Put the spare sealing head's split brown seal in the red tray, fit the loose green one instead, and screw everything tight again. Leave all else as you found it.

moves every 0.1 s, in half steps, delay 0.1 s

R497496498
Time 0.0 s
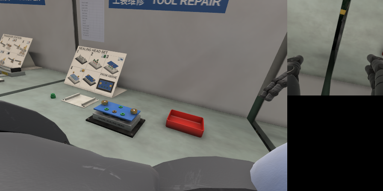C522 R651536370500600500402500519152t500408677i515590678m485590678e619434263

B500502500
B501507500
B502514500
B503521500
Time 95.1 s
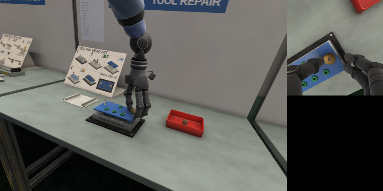C522 R501568374500600500557500418049t500461677i515532678m485532678e473438275

R544496473t500508499
R524496461t500510499
R495496457t500510499
R471496464t500506499
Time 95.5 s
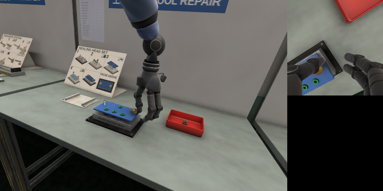C522 R511569370499600500556501417046t500464677i515532678m485532678e473439273

R452496478t500502500
R444496496t500499500
R447498515t500496501
R459498529t500493501
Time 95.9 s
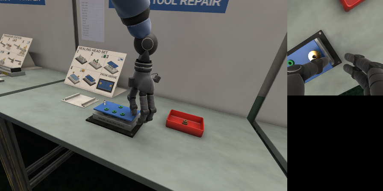C522 R502568365500600500556500417036t500473675i515532678m485532678e470437267

R483500536t500491502
R505498538t500493501
R509496536t500495501
R503496530t500498500
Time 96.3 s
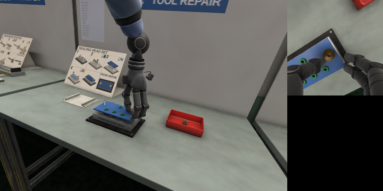C522 R498568372500600500556500417044t500465677i515532678m485532678e472438273

R500498516t500501500
R497496505t500502499
Rt500503499
Rt500502500
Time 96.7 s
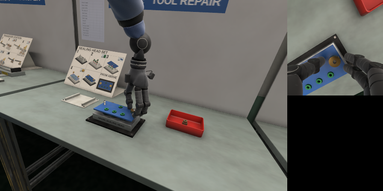C522 R499569377500600500556500417045t500464677i515532678m485532678e473438277

Rt500504500i500496500m500496500
Rt500511500i500488500m500488500
Rt500512500m500488500
Rt500512500i500488500m500488500
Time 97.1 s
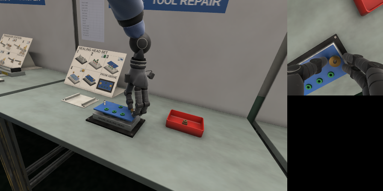C522 R499569377500600500556500417032t500472677i515526678m485526678e473438277

Rt500502500i500497500m500497500
Rt500508497i500496498m500496498
Rt500519491i500487494m500488494
R497498498t500531484i500478490m500480490
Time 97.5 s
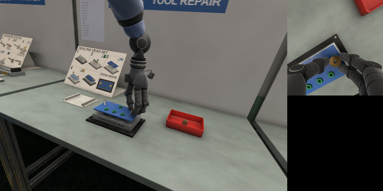C522 R499568377500600500556500417021t500476677i515520678m485518677e473438277

R497496498500504500500
R498496496500524500500t500531485i500477491m500480492
R498496496500548500500t500530486
R498494496500572500500
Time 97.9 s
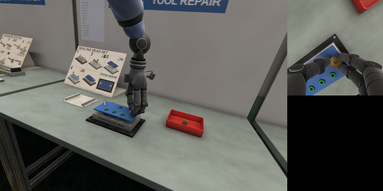C522 R499569377500600500545500411017t500478675i515519677m485516676e474439277

R498496496500590500500
R498496496500598500500
R498496496500598500500
R496496495500596500500
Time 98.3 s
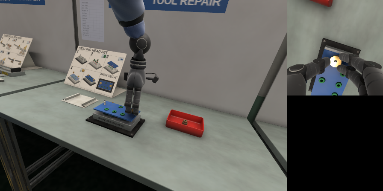C522 R499569378500600501480501402017t500477676i515519677m485515676e478445274

R496496495500596500500
R497496493498592499500e513522501
R496496495497574501500e496488511
R494496494499554502500
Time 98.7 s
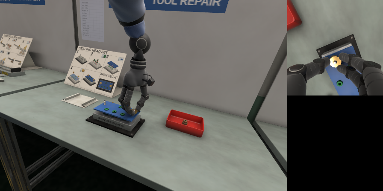C522 R499569378500600500422500437017t500477676i515518677m485515676e481451272

R494496494500528500500
hold
R494496494500502500500
hold
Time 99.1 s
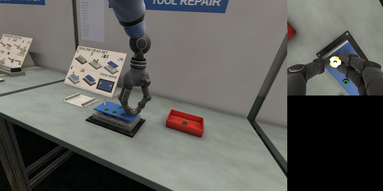C522 R499569378500600501412500452017t500477676i515518677m485515676e480449273

R494496494500512500500
R494496494500548500500
R494496494499580502500e513522501
R494496494499562502500e510516503
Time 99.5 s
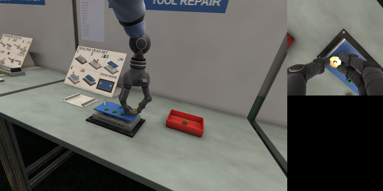C522 R499569377500600501403500475017t500477676i515517677m485516676e481451272

R493496496498526499500e507510504
hold
hold
R494496494499540502500
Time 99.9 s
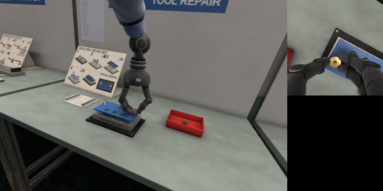C522 R499569377501600500400501494017t500477676i515517677m485516677e482452272

R494496494500582500500i500481492
R495496497500570500500
R493496496500534500500
hold
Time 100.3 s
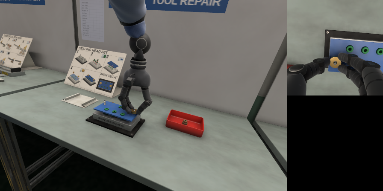C522 R499569377500600500406500535017t500477676i515516677m485518677e484456271

hold
R495496497499538502500e492484509
R495496497499572502500e492480509
R492496498500556500500
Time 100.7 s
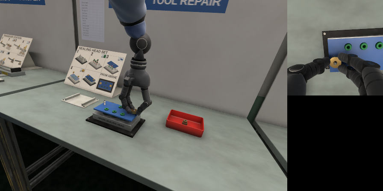C522 R499569377500600500415500553017t500478676i515515676m485518677e483455272

R496496500500522500500t500530485i500485493m500476489
R497496501500506500500i500487494m500475489
hold
Rt500525489i500490495m500479492
Rt500510496i500496498m500492497
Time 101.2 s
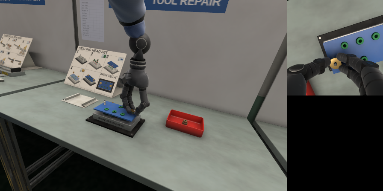C522 R499569377500600500425500566016t500478676i515513676m485520677e483454272

Rt500499500i500501500m500501500
Rt500498500i500502500m500502500
Rt500497500i500503500m500503500
Rt500497500i500504500m500504500
Rt500496500i500511501m500505500
R498496499t500495500i500514501
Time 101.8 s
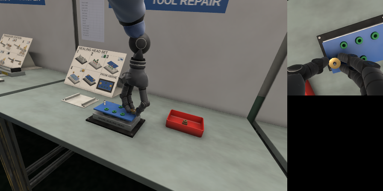C522 R499569377500600500425500567023t500473676i515516676m485523677e483454272

Rt500498500i500511501
Rt500501500i500504501m500502501
R497494498t500502500
R498474499e477462507
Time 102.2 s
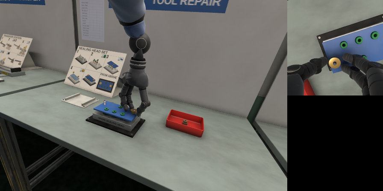C522 R499569377500600500425500567035t500470676i515528677m485526678e483454272

R496454502e463438511
R480456518500490500500e476456520
R464474541500480500500
R448492562500472500500
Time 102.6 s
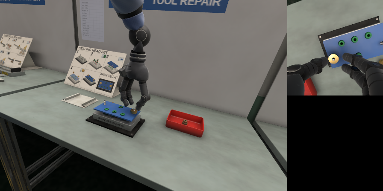C522 R497562379500600500423500564033t500471676i515527678m485528678e477444275

R436496578502466501500
R431496582502462501500
R430494581502462501500e499494579
R429496583502462501500e495494581
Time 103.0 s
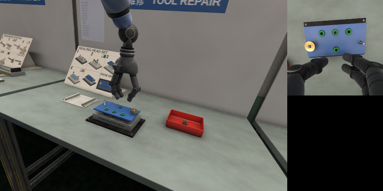C522 R484561395500600499410500543033t500472676i515527678m485528678e475439291

R433502581502462501500e488490582
R441522570503468499500
R454546554503474499500
R474556531503486502500
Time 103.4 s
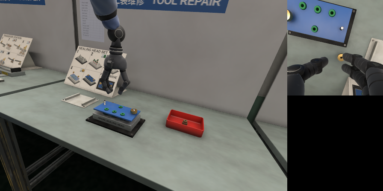C522 R470564413501600499402501517033t500472676i515527678m485528678e472436310

R491550511503494502500
R496526500
R497504498
R497496498
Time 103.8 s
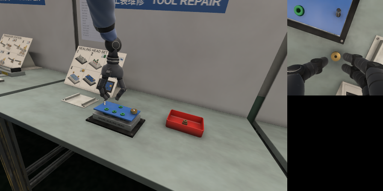C522 R467575417500600499400500510033t500472676i515527678m485528678e473440317

hold
hold
R500510500
R499522497
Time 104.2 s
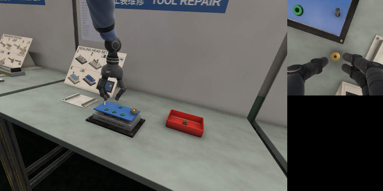C522 R466575417500600500400500510033t500472676i515527678m485528678e474440316

R499532497
R498536499
R498524499
R497506498
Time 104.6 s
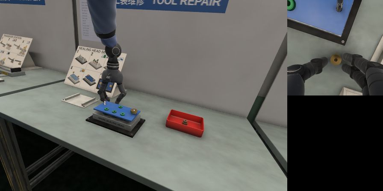C522 R467582417500600500401500510033t500472676i515527678m485528678e475443319

hold
hold
Rt500502500i500497500m500496499
Rt500511500i500489500m500488499
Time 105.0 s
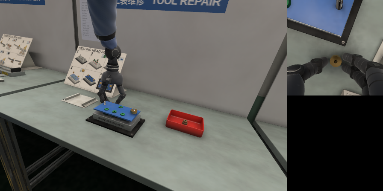C522 R467583417500600500401500510033t500472676i515527678m485528678e476444319

Ri500488500m500488500
Rt500511500i500489500m500490500
Rt500502498i500498498m500500499
Rt500508496i500494496m500497497
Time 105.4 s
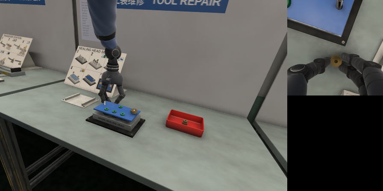C522 R467583417500600500401500510020t500478678i515521679m485519679e476444319

Rt500513494i500491495m500493496
R497490498t500512495
R497478498t500513495i500488496m500490497
R498454496500498500500
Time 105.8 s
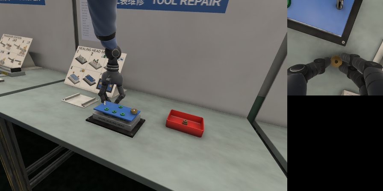C522 R467583417500600500401500510019t500479676i515521678m485520677e476444319

R498430492500496500500
R495414481500488500500t500511496i500489497m500492498
R493412465500478500500t500509497i500491498m500494498
R493432446498466499500t500511496i500490497m500492497
